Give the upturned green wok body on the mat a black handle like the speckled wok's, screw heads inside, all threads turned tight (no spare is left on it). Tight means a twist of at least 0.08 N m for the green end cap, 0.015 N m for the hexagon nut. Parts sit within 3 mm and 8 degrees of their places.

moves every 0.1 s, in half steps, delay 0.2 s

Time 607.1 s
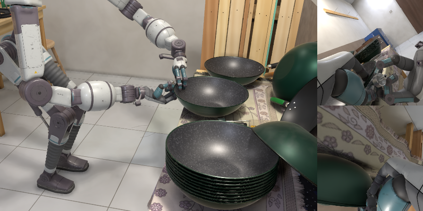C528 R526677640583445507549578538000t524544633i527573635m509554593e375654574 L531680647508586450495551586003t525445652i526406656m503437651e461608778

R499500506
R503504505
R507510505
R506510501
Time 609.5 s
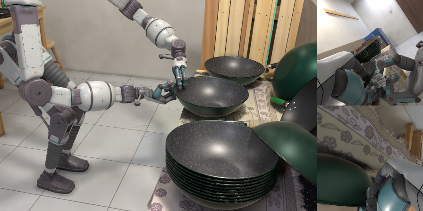C528 R526677640583445507549578538000t524544633i527573636m509554593e374654574 L531680647508586450495551586003t525445652i526406656m503437651e461608778

R504500507
R501500506
R503502504
R504506501
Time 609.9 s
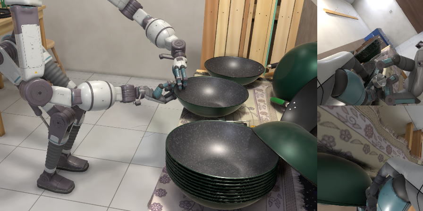C528 R527677641583445507549578538000t524544633i527573636m509554593e375654575 L531680647508586450495551586003t525445652i526406656m503437651e461608778

R504508499
R501508496
R501508494
R503508493
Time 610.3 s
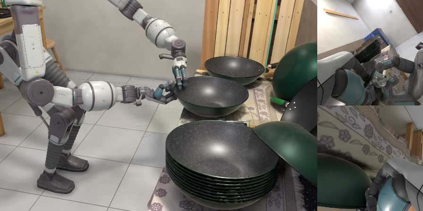C528 R527678641583445507549578538000t524544633i527573636m509554593e376654574 L531680647508586450495551586003t525445652i526406656m503437651e461608778

R503508495t501501500 Li501502500
R504508497t501502500
R501506496
R499502494t501504499
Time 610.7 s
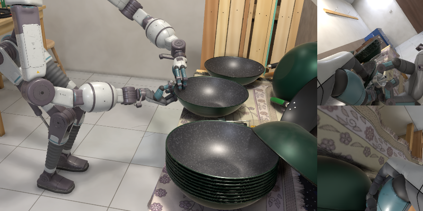C528 R527679640583445507549578538001t524542634i527573636m509554593e378654573 L531680647508586450495551586004t525445652i526406656m503437651e461608778

R495492493t501505499 Lt498496499
R490482492
R489482494t500501500
R494488499t499499500
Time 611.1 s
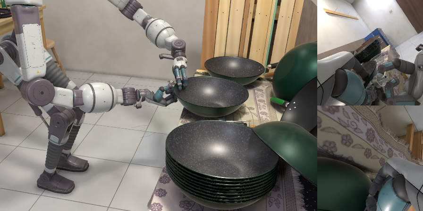C528 R527679639583445507549579538000t525545633i527573636m509554593e376654572 L532680647508586450495551586004t524445652i526406656m503437651e461608778

R499494506t499498500
R504498509
R504502509
R504500511i500501500
